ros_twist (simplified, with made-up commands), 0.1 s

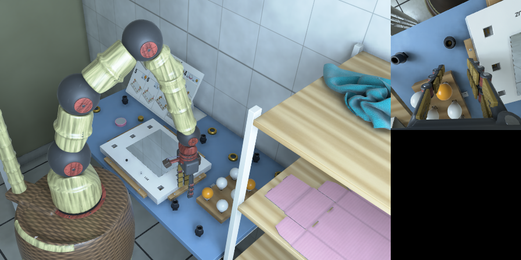R 327 -270 87, 1 -1 -100, 67 74 0, 52. Base. Camera -645 -665 1307, 70 27 -66, 40 -92 5

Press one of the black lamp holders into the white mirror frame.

twist: {linear: {x: -0.139, y: -0.126, z: 0.003}, angular: {x: 0.00, y: 0.00, z: 0.00}}
gripper: {position: 0.052}
cmd_vel: {linear: {x: 0.000, y: 0.000}, angular: {z: 0.00}}
